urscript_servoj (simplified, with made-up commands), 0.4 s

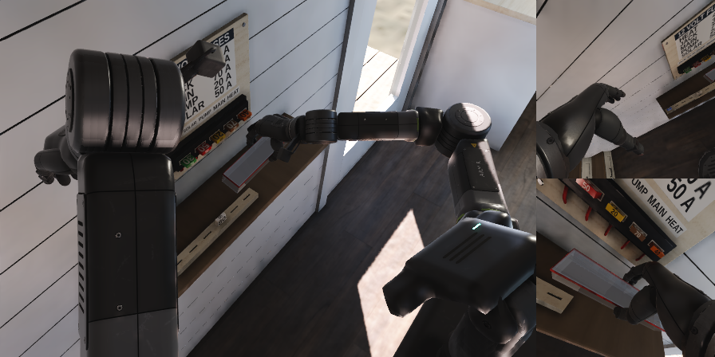R joints 100 63 -93 103 52 -53 53, 601 -315 82, 26 -1 -97, 97 0 26, 45, tips 15 16 124, 24 76 126, 7 76 125, -10 40 57, -21 41 52. L joints 156 23 -99 61 -71 101 -142, 452 149 505, 0 0 -100, -100 0 0, 96, tips 15 12 123, 21 -106 124, 4 -106 125, -13 -107 122, -28 -104 102. Torso joints 236. Base. Camera 127 289 906, 38 -51 -77, -79 -61 1
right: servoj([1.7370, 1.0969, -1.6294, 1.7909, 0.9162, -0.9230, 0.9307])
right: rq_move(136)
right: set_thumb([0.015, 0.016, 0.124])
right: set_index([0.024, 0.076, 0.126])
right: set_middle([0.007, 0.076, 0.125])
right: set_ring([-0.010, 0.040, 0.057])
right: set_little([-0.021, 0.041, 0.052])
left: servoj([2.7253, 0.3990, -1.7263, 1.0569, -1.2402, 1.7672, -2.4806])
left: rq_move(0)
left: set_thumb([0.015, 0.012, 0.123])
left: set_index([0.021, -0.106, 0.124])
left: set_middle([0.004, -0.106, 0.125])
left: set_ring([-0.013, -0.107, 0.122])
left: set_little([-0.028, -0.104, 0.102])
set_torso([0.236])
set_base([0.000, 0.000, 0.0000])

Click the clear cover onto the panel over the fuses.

right: servoj([1.6772, 1.1677, -1.5988, 2.0654, 0.4117, -0.9473, 1.3187])
right: rq_move(175)
right: set_thumb([0.018, 0.048, 0.116])
right: set_index([0.022, 0.059, 0.122])
right: set_middle([0.005, 0.060, 0.120])
right: set_ring([-0.010, 0.041, 0.057])
right: set_little([-0.021, 0.042, 0.051])
left: servoj([2.7220, 0.4004, -1.7274, 1.0602, -1.2412, 1.7640, -2.4795])
set_torso([0.237])
set_base([0.000, 0.000, 0.0005])
